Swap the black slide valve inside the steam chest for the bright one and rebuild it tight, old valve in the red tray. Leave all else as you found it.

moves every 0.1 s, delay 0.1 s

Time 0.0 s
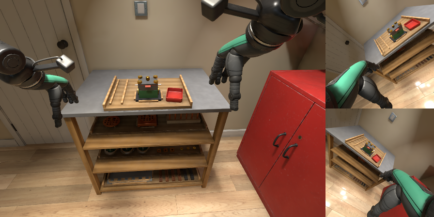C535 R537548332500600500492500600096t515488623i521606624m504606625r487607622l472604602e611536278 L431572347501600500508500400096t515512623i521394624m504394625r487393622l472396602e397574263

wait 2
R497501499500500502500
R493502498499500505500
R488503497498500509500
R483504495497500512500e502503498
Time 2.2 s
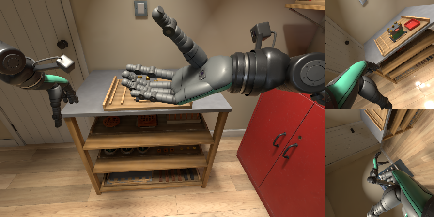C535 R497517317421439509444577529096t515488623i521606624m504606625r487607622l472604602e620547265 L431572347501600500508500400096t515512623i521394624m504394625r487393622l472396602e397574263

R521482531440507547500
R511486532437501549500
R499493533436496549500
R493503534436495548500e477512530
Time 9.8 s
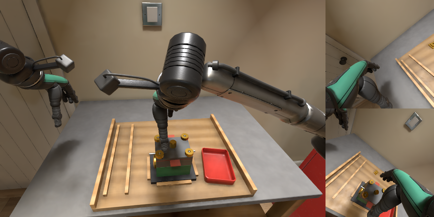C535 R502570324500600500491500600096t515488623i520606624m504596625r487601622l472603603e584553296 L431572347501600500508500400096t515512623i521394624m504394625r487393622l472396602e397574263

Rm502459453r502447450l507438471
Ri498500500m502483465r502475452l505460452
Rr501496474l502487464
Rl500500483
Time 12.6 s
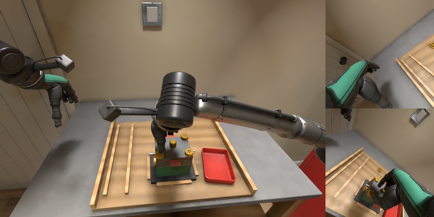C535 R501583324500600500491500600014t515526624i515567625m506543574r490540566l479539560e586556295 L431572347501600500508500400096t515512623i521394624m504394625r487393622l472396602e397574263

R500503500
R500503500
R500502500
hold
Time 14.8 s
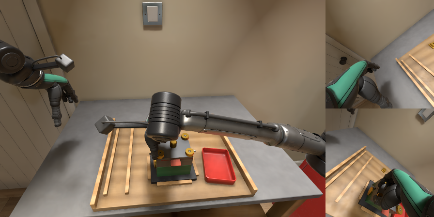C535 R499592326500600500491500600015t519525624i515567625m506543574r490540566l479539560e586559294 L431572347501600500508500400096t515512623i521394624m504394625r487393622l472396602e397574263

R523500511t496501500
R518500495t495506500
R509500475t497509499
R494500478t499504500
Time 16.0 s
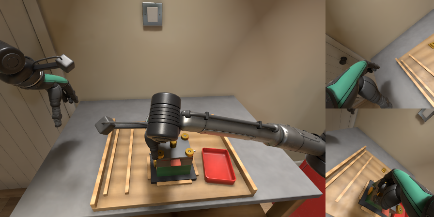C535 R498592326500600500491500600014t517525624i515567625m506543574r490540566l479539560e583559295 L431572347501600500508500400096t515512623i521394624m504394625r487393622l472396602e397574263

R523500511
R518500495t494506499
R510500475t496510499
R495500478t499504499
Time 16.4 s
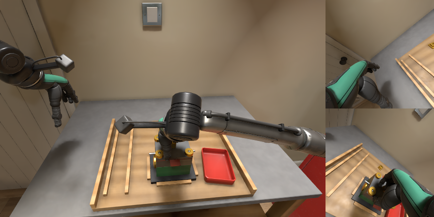C535 R505592323500600500491500600014t514526624i515568625m506543574r490540566l479539560e592559291 L431572347501600500508500400096t515512623i521394624m504394625r487393622l472396602e397574263

R482499494t501500500
R477499495e478499511
R477500489e479499510
R483500504i501494499e485499507
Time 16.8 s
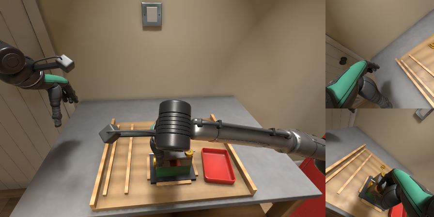C535 R499592320500600500491500600017t515526624i514574626m506543574r490540566l479539560e587560293 L431572347501600500508500400096t515512623i521394624m504394625r487393622l472396602e397574263

R491500525i500492499e492498504
R506499522i500497500
R518500506i499500500
R523500505i500501500
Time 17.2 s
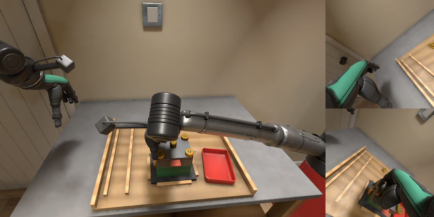C535 R499592326500600500491500600015t519525625i515567625m506543574r490540566l479539560e586559294 L431572347501600500508500400096t515512623i521394624m504394625r487393622l472396602e397574263

R523500511
R518500495t494506499
R510500475t496510498
R495500478t500504499
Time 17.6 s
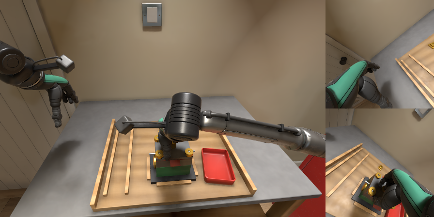C535 R505592323500600500491500600014t514526624i515568625m506543574r490540566l479539560e592559291 L431572347501600500508500400096t515512623i521394624m504394625r487393622l472396602e397574263

R482500494t501500500e484499509
R477500494
R478500485
R486500485i501494499
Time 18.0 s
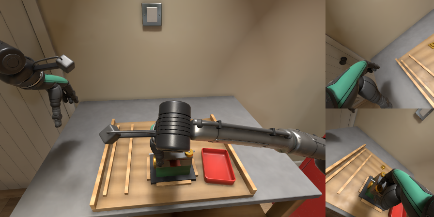C535 R498592319500600500491500600018t515526624i514575626m506543574r490540566l479539560e585559294 L431572347501600500508500400096t515512623i521394624m504394625r487393622l472396602e397574263

Ri501490499
R500499497i500492499
Ri500499500
R500500504
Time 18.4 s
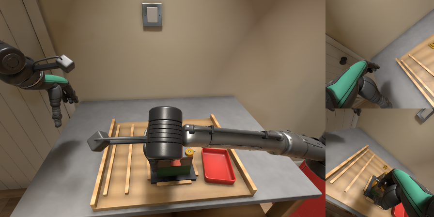C535 R497592317500600500491500600013t515526624i515565625m507543574r490540566l479539560e583560295 L431572347501600500508500400096t515512623i521394624m504394625r487393622l472396602e397574263

R497500520i500502500
R497500534
R506499524
R517499506
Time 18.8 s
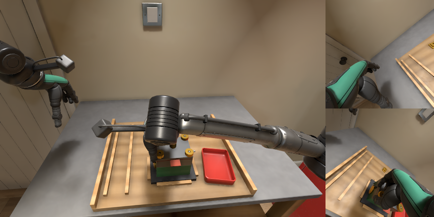C535 R497592326500600500491500600015t516525624i515567625m506543574r490540566l479539560e583559295 L431572347501600500508500400096t515512623i521394624m504394625r487393622l472396602e397574263

R523499505
R523500511
R519500495t494507499e518496492
R509500474t497510499e512497495
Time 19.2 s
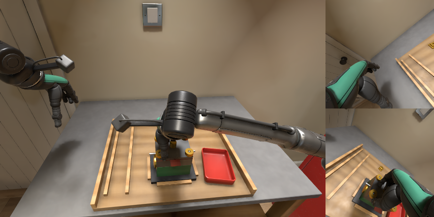C535 R505592327500600500491500600017t515523625i515567625m506543574r490540566l479539560e591559292 L431572347501600500508500400096t515512623i521394624m504394625r487393622l472396602e397574263

R494500478
R482500493t501500500
R477500494
R478500488
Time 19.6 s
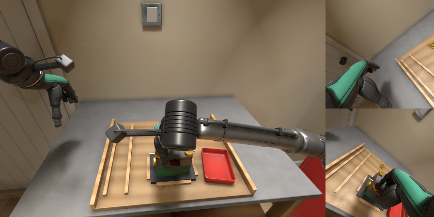C535 R500592321500600500491500600016t514526624i514573626m506543574r490540566l479539560e587559293 L431572347501600500508500400096t515512623i521394624m504394625r487393622l472396602e397574263

R483500505i501494500
R491499525i501492499
R506499522i500497500
R518500506
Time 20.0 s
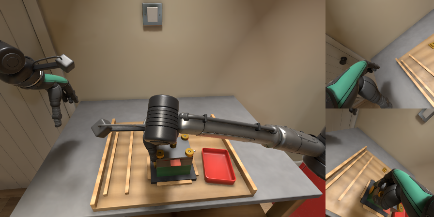C535 R497592326500600500491500600014t515526624i515567625m506543574r490540566l479539560e583559295 L431572347501600500508500400096t515512623i521394624m504394625r487393622l472396602e397574263

R523500505500500501500i500501500
R523500511t495501500
R519500495t494506499e518496492
R510500475t496510498
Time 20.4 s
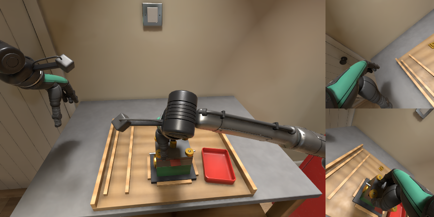C535 R505592327499600500491500600017t515523625i515568625m506543574r490540566l479539560e591559292 L431572347501600500508500400096t515512623i521394624m504394625r487393622l472396602e397574263

R495500478t499504499
R482500493t501501500
R477500494
R477500489t501499501i500498500
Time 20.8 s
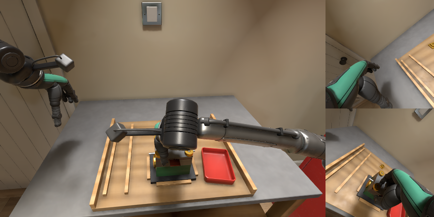C535 R502592321500600500491500600015t514527624i515571626m506543574r490540566l479539560e589559292 L431572347501600500508500400096t515512623i521394624m504394625r487393622l472396602e397574263

R483500505i501494499
R492499525i501492499
R506499522i500497500
R518500506i499500500e517496493
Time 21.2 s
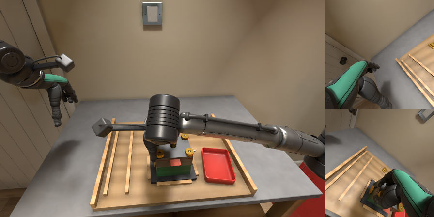C535 R497592326500600500491500600014t515526625i515567625m507543574r490540566l479539560e584559295 L431572347501600500508500400096t515512623i521394624m504394625r487393622l472396602e397574263

R523500505i500501500e522495491
R523500511t495501499
R518500495t494506498
R510500475t496510498
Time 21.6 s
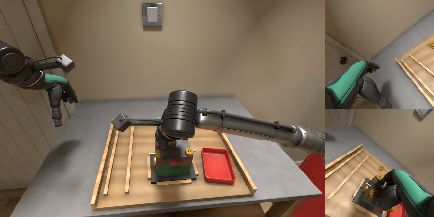C535 R504592328500600500491500600020t515520625i515568625m506543574r490540566l479539560e590558293 L431572347501600500508500400096t515512623i521394624m504394625r487393622l472396602e397574264

R495500478t499504499
R482500494t501500500
R477500494
R478500488i500498500
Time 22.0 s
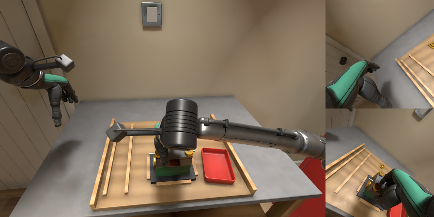C535 R500592321500600500491500600017t514526624i514573626m506543574r490540566l479539560e587560293 L431572347501600500508500400096t515512623i521394624m504394625r487393622l472396602e397574263

R483500505e484497507
R491500526i501491499
R506499522i500497499
R518500505
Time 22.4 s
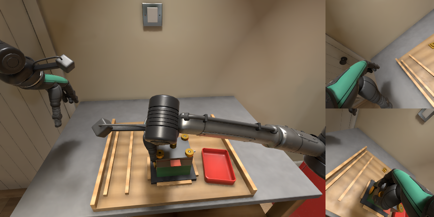C535 R497592326500600500491500600014t515526624i515567625m507543574r490540566l479539560e584559295 L431572347501600500508500400096t515512623i521394624m504394625r487393622l472396602e397574263

R523500505i500501500
R523500511
R519500495t494506500
R510500475t496510499
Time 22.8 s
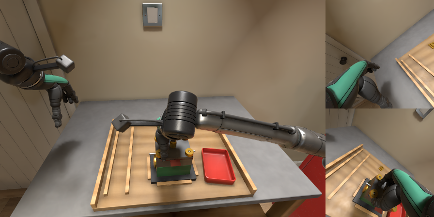C535 R505592327499600500491500600017t515523625i515567625m506543574r490540566l479539560e591559291 L431572347501600500508500400096t515512623i521394624m504394625r487393622l472396602e397574263

R494500478t499504499e496500503
R483499495t501500500e484498509
R485499504
hold
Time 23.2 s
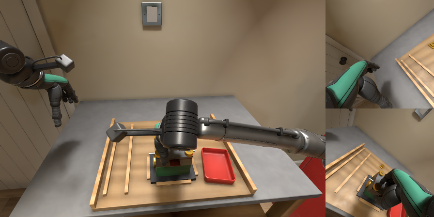C535 R502592322500600500491500600015t514526624i515570626m506543574r490540566l479539560e588559293 L431572347501600500508500400096t515512623i521394624m504394625r487393622l472396602e397574263

R498500500
Ri500497500
R499500498
R492500490i500496500
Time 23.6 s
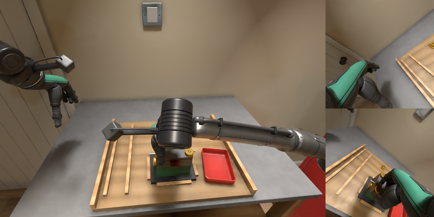C535 R501592322500600500491500600016t515526625i515570626m506543574r490540566l479539560e588559293 L431572347501600500508500400096t515512623i521394624m504394625r487393622l472396602e397574263

R486500486
R485500504i501493499
R492500525i501491498
R506499522i500497499
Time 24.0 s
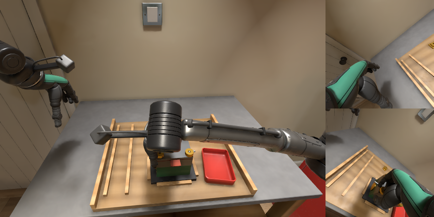C535 R496592324500600500491500600014t515526625i515566625m506543574r490540566l479539560e583560295 L431572347501600500508500400096t515512623i521394624m504394625r487393622l472396602e397574263

R518499506i499502500
R523499505
R523500511i500502500
R518500495t495506499i500501500e517496492
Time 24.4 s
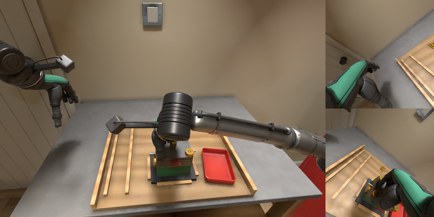C535 R503592328500600500491500600021t517518625i515567625m506543574r490540566l479539560e590559293 L431572347501600500508500400096t515512623i521394624m504394625r487393622l472396602e397574263

R509500475t497510498
R495500478t499504499
R482500494t501500500
R477500495
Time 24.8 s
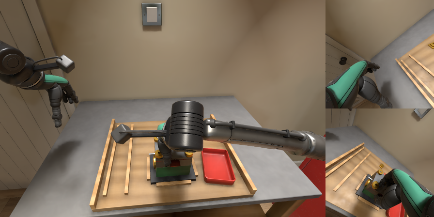C535 R504592321499600500491500600013t514527624i515568625m506543574r490540566l479539560e591559291 L431572347501600500508500400096t515512623i521394624m504394625r487393622l472396602e397574263

R478500488
R484500504i501494499
R491500525i501492499
R506499522e505496499
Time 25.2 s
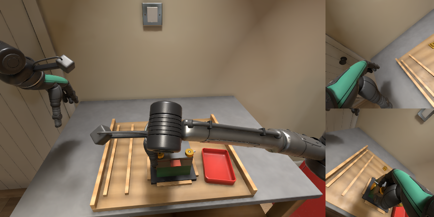C535 R496592322500600500491500600015t515526624i515568625m507543574r490540566l479539560e584560295 L431572347501600500508500400096t515512623i521394624m504394625r487393622l472396602e397574263

R518499506i500500501e517495494
R523499506i500501500
R523500511t495501500
R517500495t496507499
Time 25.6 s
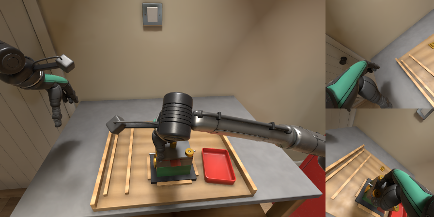C535 R504592328500600500491500600020t515520625i515567625m507543574r490540566l479539560e590559293 L431572347501600500508500400096t515512623i521394624m504394625r487393622l472396602e397574263

R508500474t499508499
R494500478t501502499
R482499494t501500500
R477499495
